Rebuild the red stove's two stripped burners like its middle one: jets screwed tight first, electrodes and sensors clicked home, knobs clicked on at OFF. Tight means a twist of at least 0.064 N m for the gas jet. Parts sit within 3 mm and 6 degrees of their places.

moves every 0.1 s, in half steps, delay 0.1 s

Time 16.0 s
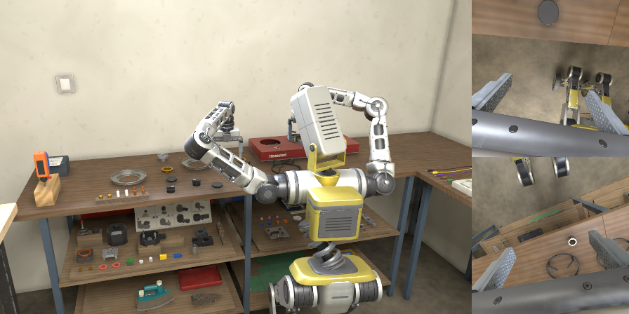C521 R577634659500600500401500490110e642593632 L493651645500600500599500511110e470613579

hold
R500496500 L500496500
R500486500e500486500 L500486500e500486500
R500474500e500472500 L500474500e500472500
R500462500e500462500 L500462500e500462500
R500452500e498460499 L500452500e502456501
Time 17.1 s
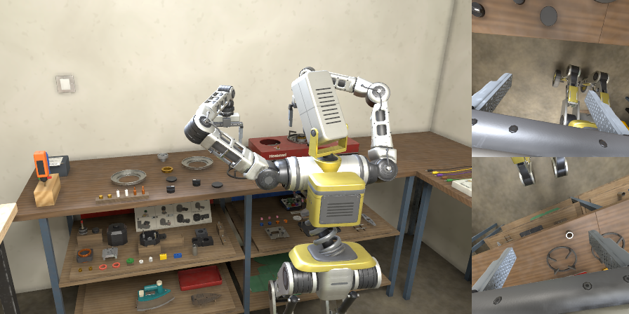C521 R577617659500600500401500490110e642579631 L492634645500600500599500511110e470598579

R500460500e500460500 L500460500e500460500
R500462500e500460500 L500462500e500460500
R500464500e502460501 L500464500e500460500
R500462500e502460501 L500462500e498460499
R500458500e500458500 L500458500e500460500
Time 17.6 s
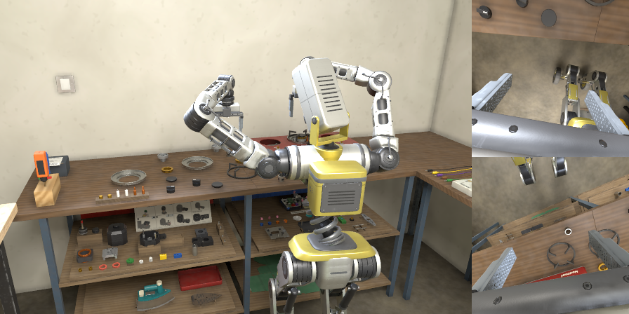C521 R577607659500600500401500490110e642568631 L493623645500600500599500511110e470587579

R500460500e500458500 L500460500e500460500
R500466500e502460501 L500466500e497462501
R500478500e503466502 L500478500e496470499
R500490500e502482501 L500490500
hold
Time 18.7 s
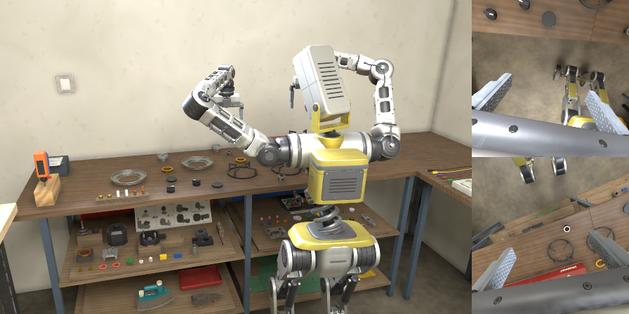C521 R577598659500600500401500490110e642557632 L493615645500600500599500511110e470577579

B498500523
B497500533
L498500499 B497500543
B496500552
R497500501 L499500497 B496500559
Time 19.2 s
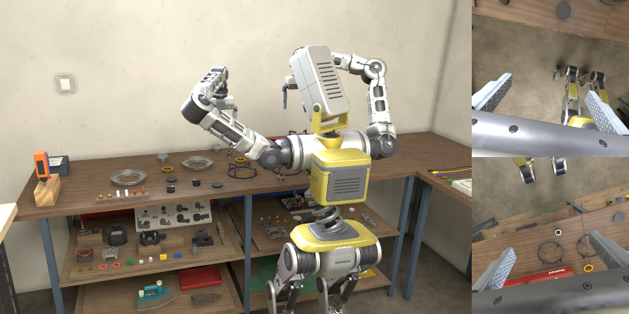C521 R567598656500600500402500478110e637557636 L485615632500600500597500523110e470577566

B495500565
B494499571
B494499575
R501498498 B494499578
L498500499 B494500579
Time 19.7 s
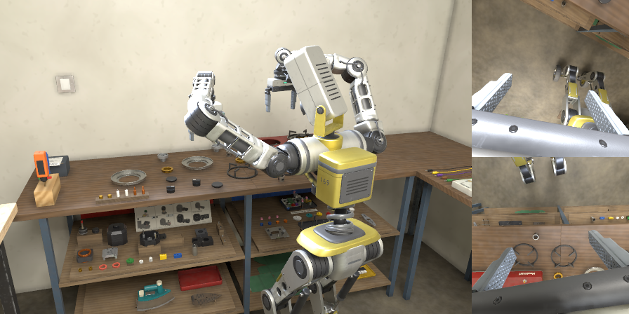C521 R547598645500600500412500453110e620557644 L474614600500600500588500547110e476577534

L498500499 B494500580
B494500579
B495499576
B495499572
B495500567
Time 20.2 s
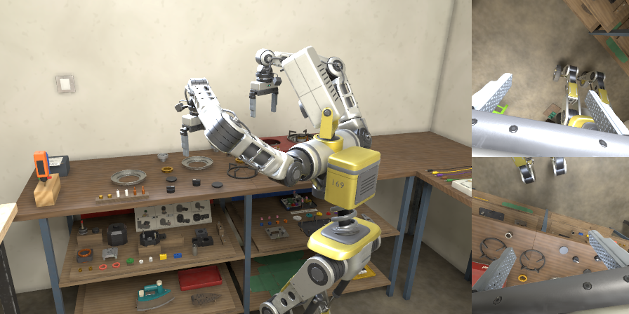C521 R529598627500600500429500429110e599557647 L472615563500600500570500571110e494577500

B495500560
L500500500 B496500553
B497500545
B497500536
L499500502 B498500527
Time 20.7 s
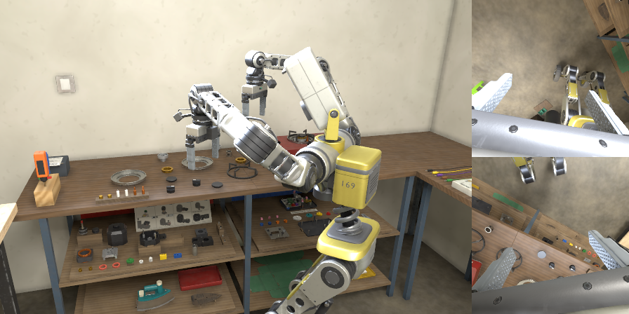C521 R520598612500600500445500416110e583557645 L477615537500600500554500584110e513577479

R502500501 B499500517
L499500504 B500500507
B505500506
B513500514
B523500526
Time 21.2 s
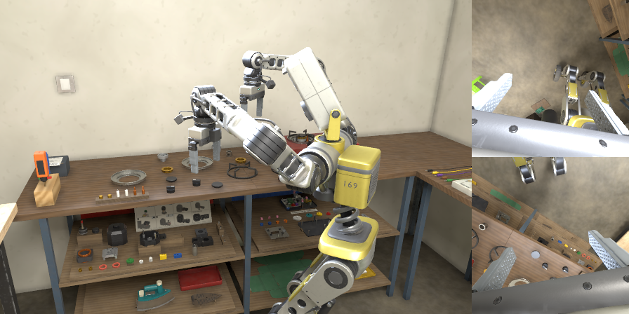C521 R517598608500600500450500413110e578557645 L478614532499600500550500587110e518577475

L497502498 B533501537
B542502546
B550502554
B556503561
B560504567
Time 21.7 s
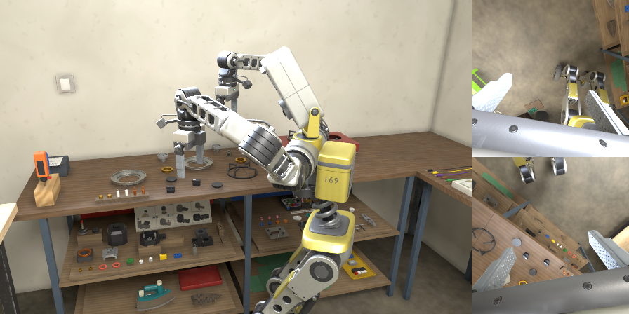C521 R492598605500600500465500406110e550557651 L466615523499600500535500594110e516577473

B564504571
R499500497 L499500497 B567505574
B568505575
B567505575
L501500498 B566504573
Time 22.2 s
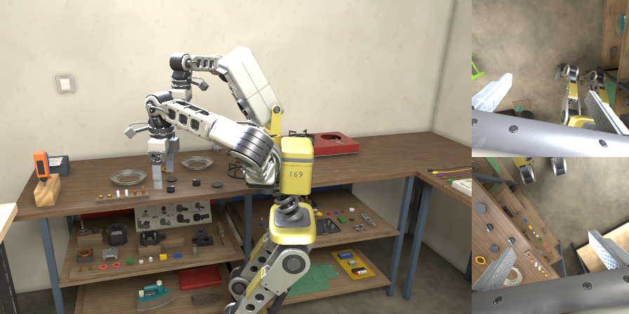C521 R451598590500600500492500400110e496557650 L449615504500600500508500600110e511577470

B563504570
B558504565
B552503558
B545502550
B537502542
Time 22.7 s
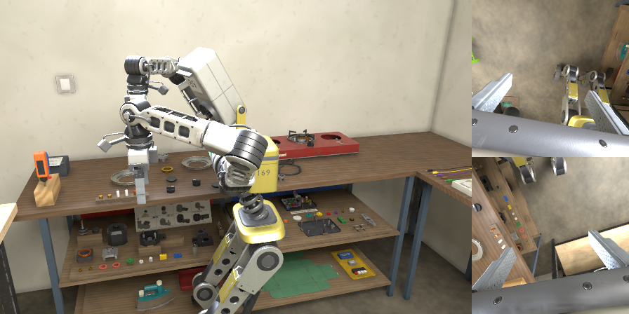C521 R421598567500600500516500401110e447557636 L440615484500600500483500599110e508577466

B529501532
L502500501 B520500522
B510500511
R502500504 L501498503
hold
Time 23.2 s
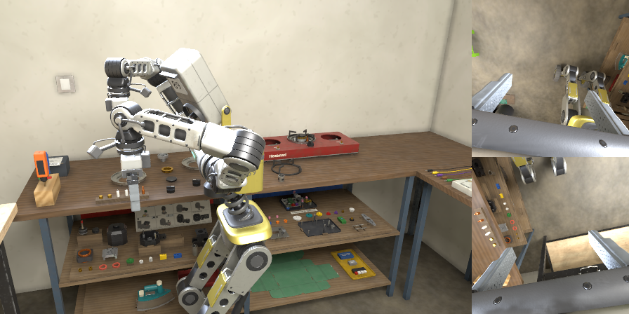C521 R411598557500600500525500403110e428557626 L437615476500600500474500597110e506577464

hold
R497500501
hold
hold
R499504502
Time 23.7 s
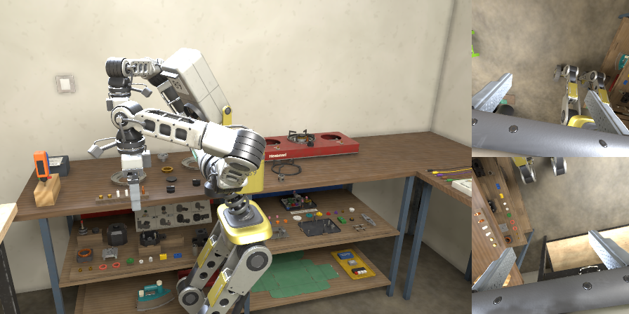C521 R411598558500600500525500403110e428557627 L437614476500600500474500597110e506577464

R492522512
R483544525500500500460
R472566537500500500460
R467580545500500500460e476518549
R463586550500500500460e476522549
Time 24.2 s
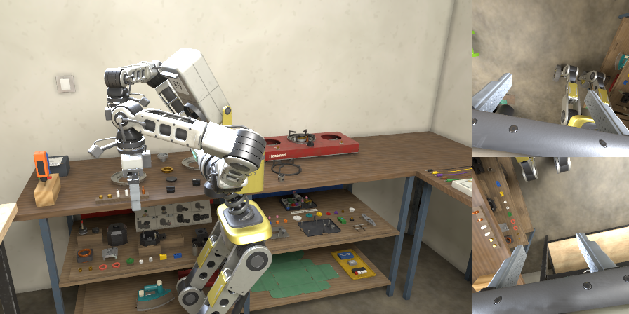C521 R407609564500600500525500403068e425559632 L437614476500600500474500597110e506577464

R464586553500500500460e474526548
R461584553500500500488e474528548
R460582555e477530545
R461582556e478534543
R459580556e479536541
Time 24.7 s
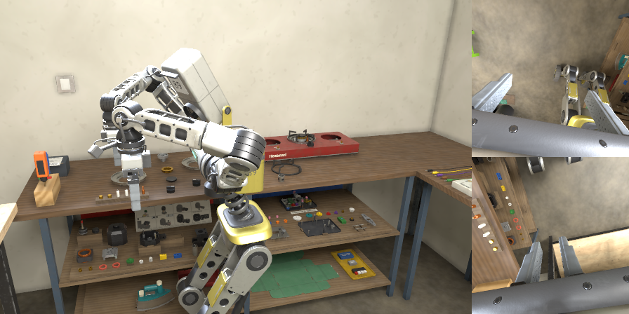C521 R396632578500600500525500403027e418566646 L437615476500600500474500597110e506577464

R457578558e480536540
R456576560e475548546
R455574561e472562551
R454574563e475572553
R453570565e482574554
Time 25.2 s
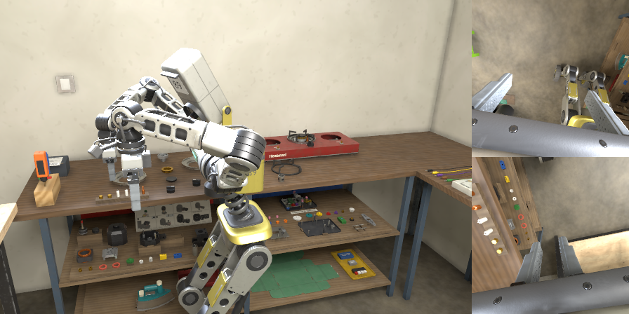C521 R384654595500600500525500403027e411579658 L437614476500600500474500597110e506577464

R451566568e489570551
R450564570e494566544
R450562570e500560542
R447558573
R446552575e505546528
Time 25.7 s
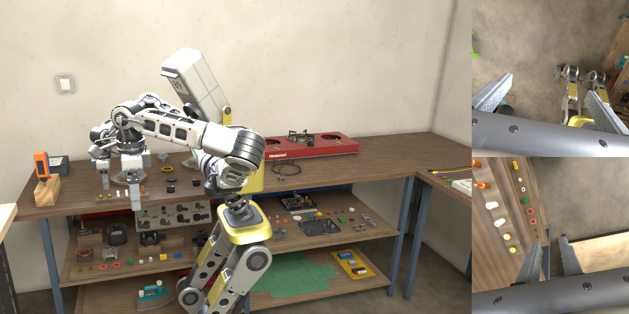C521 R371672614500600500525500403027e409598671 L437614476500600500474500597110e506577464

R447544573500498500500e506544526
R450538570
R459526556
R470516540
R484506520
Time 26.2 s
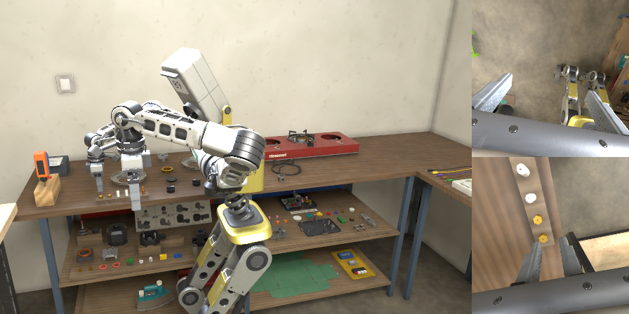C521 R358682632501600500526499403027e410608677 L437614476500600500474500597110e506577464

R495502507
hold
hold
hold
R499524502
R501548503
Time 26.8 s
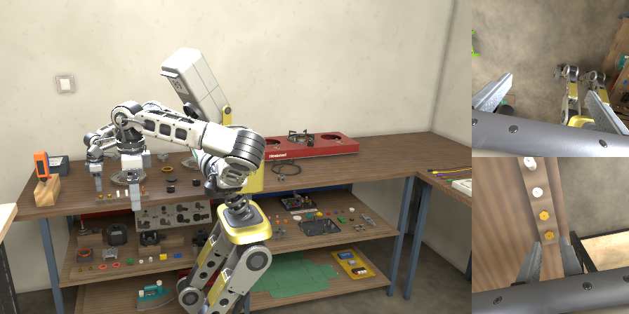C521 R357683633500600500526500403027e410608678 L437614476500600500474500597110e506577464

R501552503
R499538502
R500520500
hold
hold
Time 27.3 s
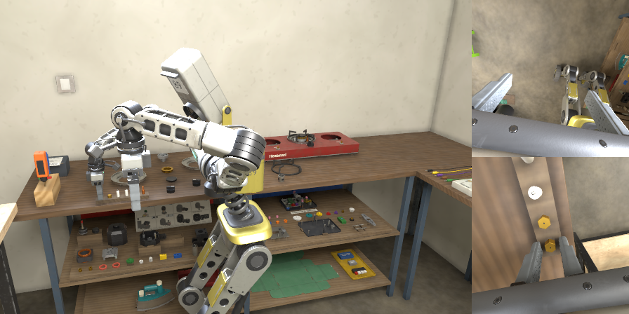C521 R357693634500600500526500403027e409612677 L437614476500600500474500597110e506577464

R500500500502500501473
hold
hold
hold
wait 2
R500468500
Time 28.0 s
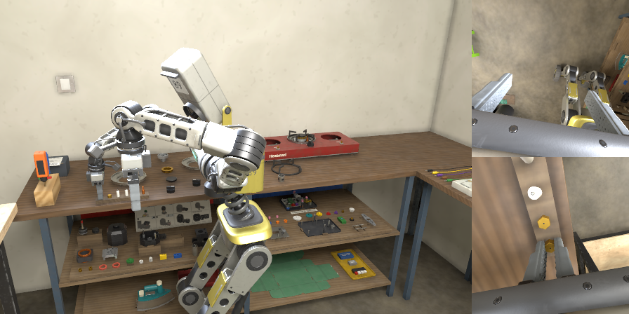C521 R357693634500600500526501403013e409612677 L437614476500600500474500597110e506577464

R500436500
R500420500e513470509
R500426500e511470505
R500456500
R501486498
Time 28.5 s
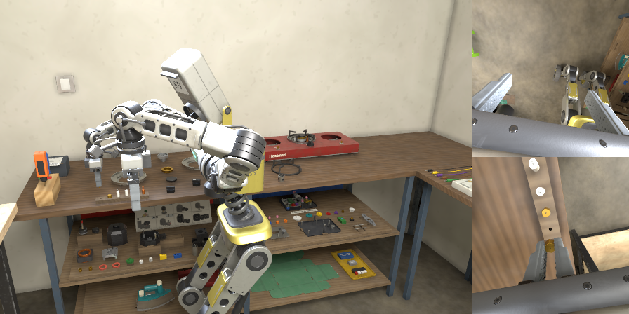C521 R357676634499600500526501403013e411607678 L437614476500600500474500597110e506577464

R500500500
hold
hold
B496500500
B491500500
B485500500
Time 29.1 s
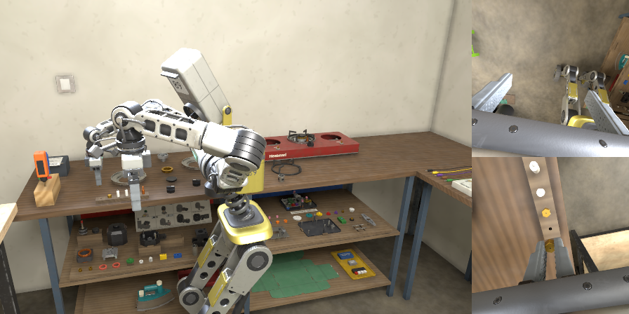C521 R358676634500600501526501403013e412606678 L438615476500600500474500597110e507577464

B478500500
B472500500
B466500500
B461500500
B456500499
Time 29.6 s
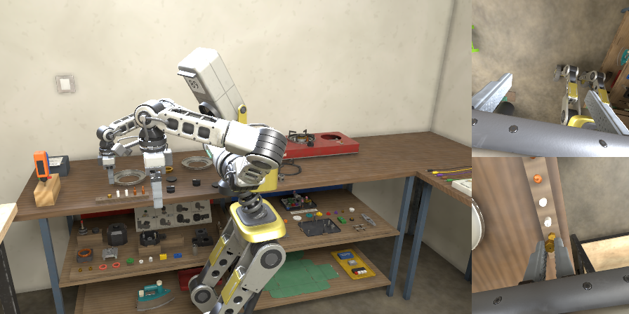C521 R372676638500600501526501403013e424606682 L452615480500600500474500597110e519577467

B451500499
B446500500
B442500500
B439500500
B436500500
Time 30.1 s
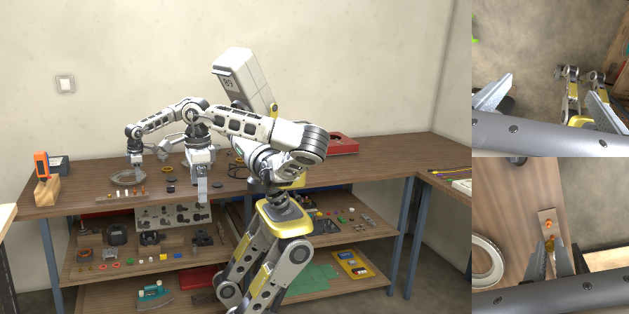C521 R400676645500600501526501403013e451606689 L480614487500600500474500597110e546577474

B433500500
B431500499
B429500499
B428500500
B427500500
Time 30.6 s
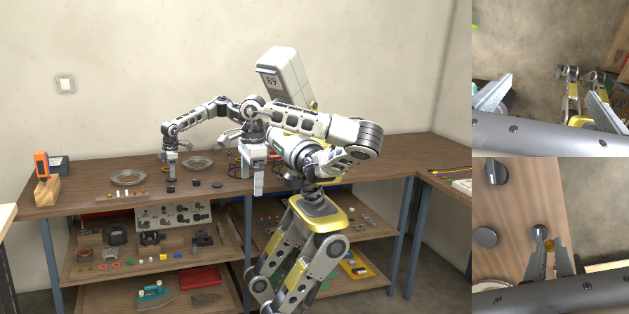C521 R436676655500600501526501403013e487606698 L516614497500600500475500597110e581577483

B427500500
B427500500
B429500500
B431500499
B433500499
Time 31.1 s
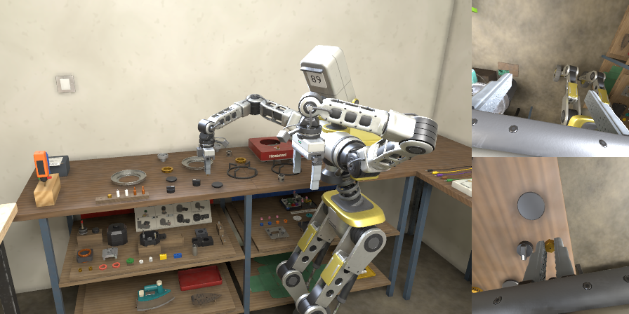C521 R475676664500600500526501403013e526606708 L555614507500600500475500597110e620577493

B435500500
B438500500
B442500500
B446500500
B451500500
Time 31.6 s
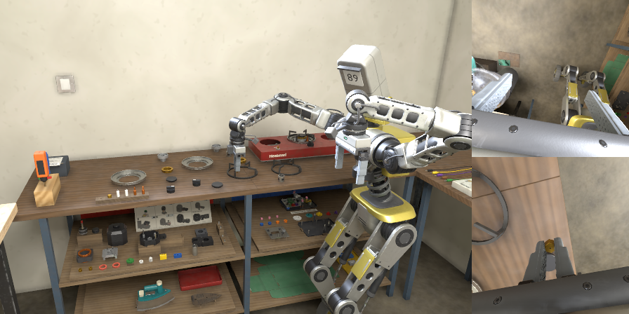C521 R508676673500600500526501403013e560606717 L588614515500600500475500597110e654577501

B456500499
B461500499
B466500500
B472500500
B478500500
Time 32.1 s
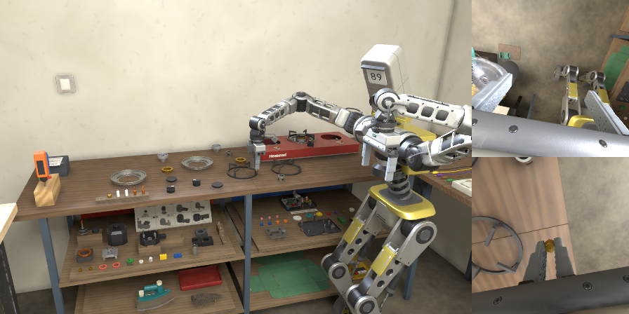C521 R529676679500600500525501403013e583606722 L609614521500600500475500597110e676577507

B484500500
B491500500
hold
hold
hold
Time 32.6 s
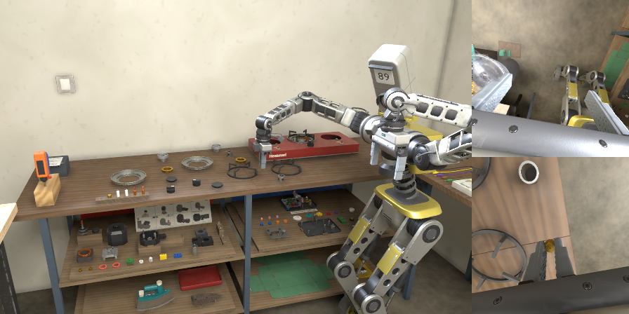C521 R535676680500600500525501403013e590606724 L614614522500600500475500597110e683577509

hold
R502498504500502500500
R517498521500508500500
R534494543500516500500
R551492564500526500500
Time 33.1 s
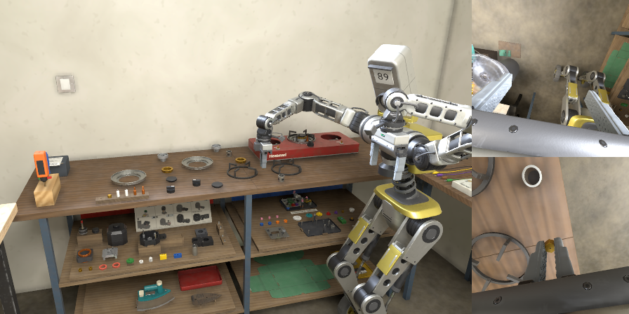C521 R537676683500600501521501402013e591606726 L614615522500600500475500597110e683577509

R562490579500532500500
R567490583500534500500
R569490584501534498500
R569490584501534498500
R567488585500534500500
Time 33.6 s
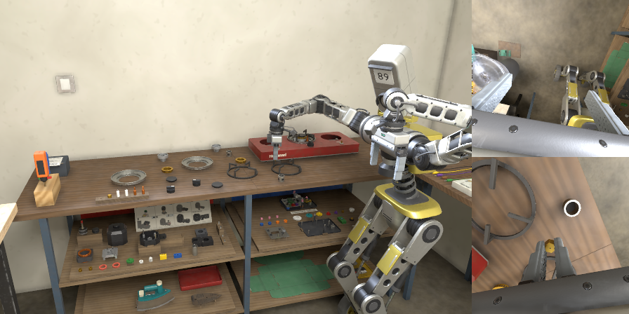C521 R554673705500600501491501400013e612614743 L614614522500600500475500597110e683577509

R567488585500534500500
R567490585501534498500e588564517
R569490584501534498500e586558509
R569490584499536497500e583538504
R569490587501536498500e582514501
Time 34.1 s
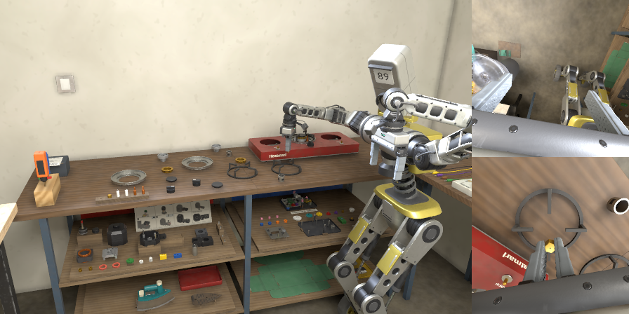C521 R573670727499600500460500408013e638630750 L614614522500600500475500597110e683577509

R567488585501534498500e583496499
R569488584501534498500e578482496
R569488584501534498500e581472492
R569490584500534500500e576460489
R569490584500534500500e571454486
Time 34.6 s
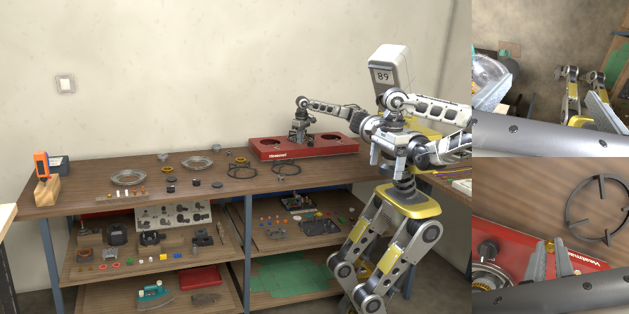C521 R592667750500600500432500426013e660629749 L614614522500600500475500597110e683577509

R569490584503534499500e563458483
R569492584503534499500e547474484
R570496582500534500500e540492484
R570496582500534500500e528502488
R570498582500534500500
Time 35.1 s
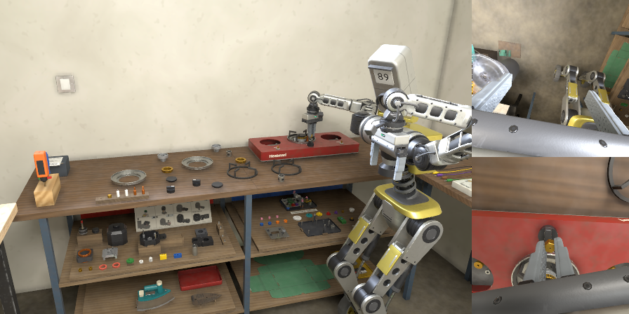C521 R611665773500600500412500452013e675621745 L614614522500600500475500597110e683577509

R570502582500534500500
R570508582501534498500
R570514582501534498500e500502500
R569518579503534499500e496508502
R569522579503534499500
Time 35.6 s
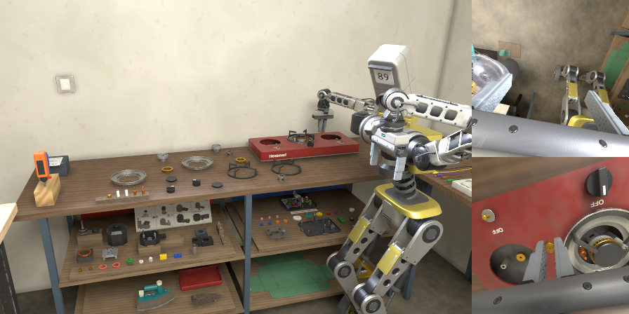C521 R630667795500600500402500483013e679621743 L614615522500600500475500597110e683577509

R568524578501532498500
R563530575500532500500
R550544561501526498500
R537556545503518499500
R519556525503510499500
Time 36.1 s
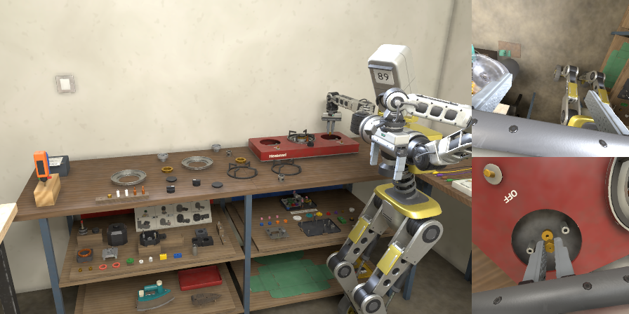C521 R647676814501600500401501511013e672622746 L614614522500600500475500597110e683577509

R506548509
R499528502
hold
hold
hold
hold
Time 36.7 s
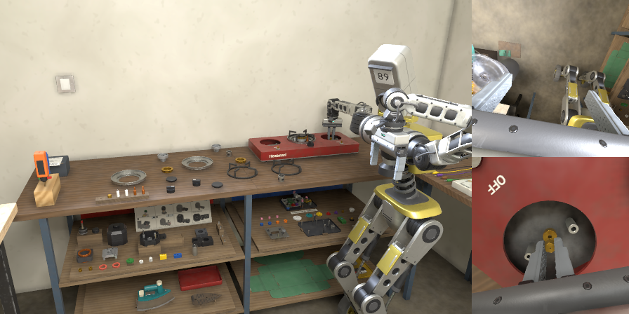C521 R649684816501600501401501514013e669626747 L614614522500600500475500597110e683577509

R500508500499500502500
R501516498
R501522498
R501522498
R500514500
R500506500
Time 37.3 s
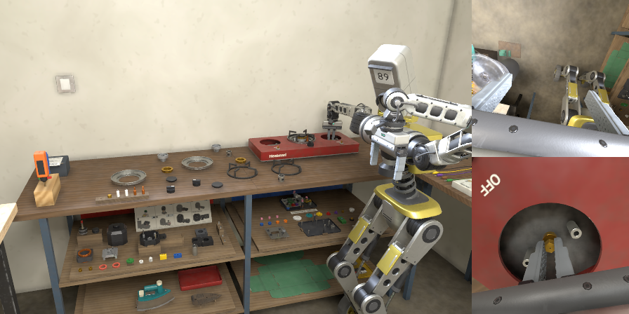C521 R649689816500600500401500514013e669628747 L614614522500600500475500597110e683577509

hold
hold
R500502500500542500500e500508500
R500502500500586500500
R500502500500604500500
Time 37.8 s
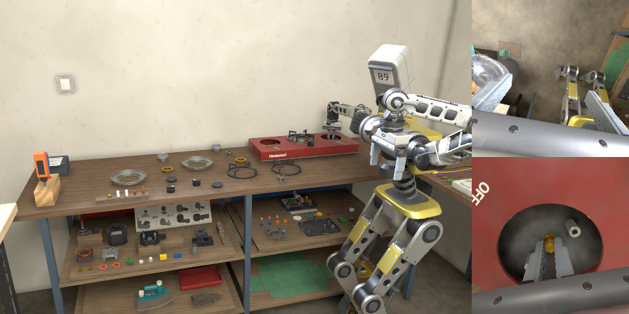C521 R649689816500600500406500534013e669629747 L614615522500600500475500597110e683577509

R500502500500604500500
R500502500500604500500e498508499
R499502502500604500500
R499502502500604500500
R499502502500604500500
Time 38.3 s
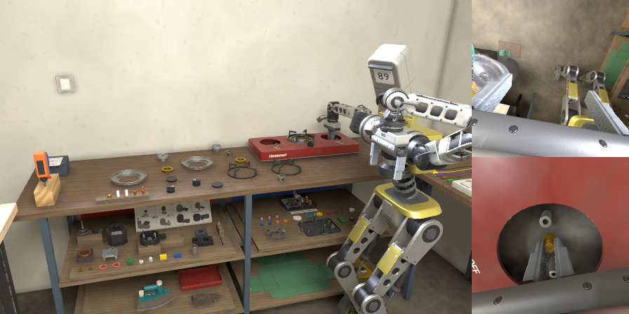C521 R649689816500600500475500597013e669630747 L614614522500600500475500597110e683576509

R499502502500604500500
R499502502500604500500e499508497
R499502502500604500500
R499502502500604500500
R499502502500604500500
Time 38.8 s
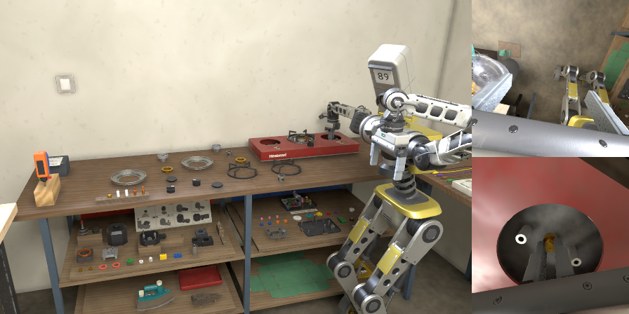C521 R649689815500600500566500575013e669631746 L614615522500600500475500597110e683577509

R499502502501604498500e498508499
R501502503501604498500
R501502503500604500500
R501502503500602500500
R501502503501602498500
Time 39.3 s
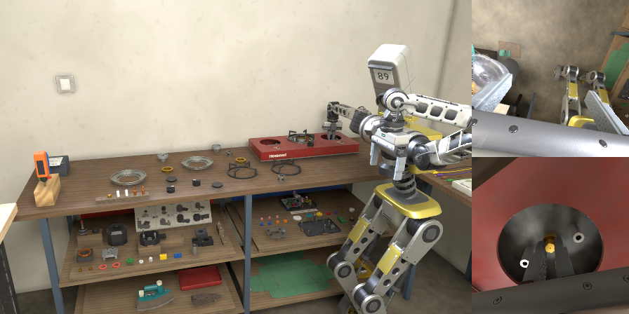C521 R649689815500600500599500487013e668632746 L614615522500600500475500597110e683576509

R501502503501604498500e498508499
R501502503500604500500
R501502503500604500500
R501502503501604498500
R501502503501604498500e498506499
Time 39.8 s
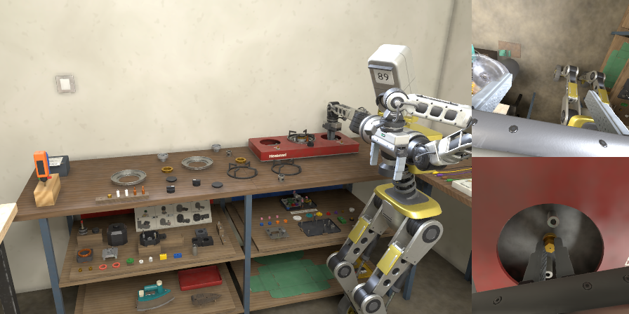C521 R649689816500600500546500411013e668633746 L614615522500600500475500597110e683577509

R502502501500604500500
R502502501500604500500
R502502501500604500500e496512499
R502502501500604500500
R502502501500598500500
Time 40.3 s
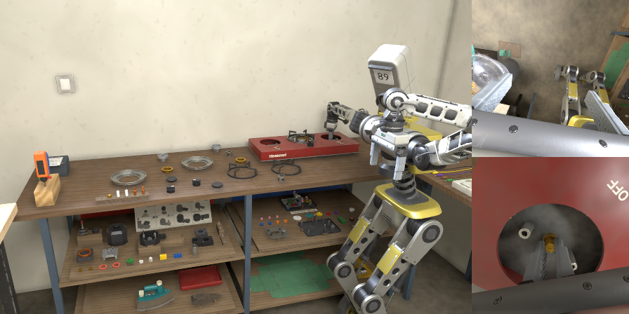C521 R649689816500600500452500412013e668635746 L614614522500600500475500597110e683577509

R502502501500560500500
R502502501500522500500
hold
hold
R500500500500498500510
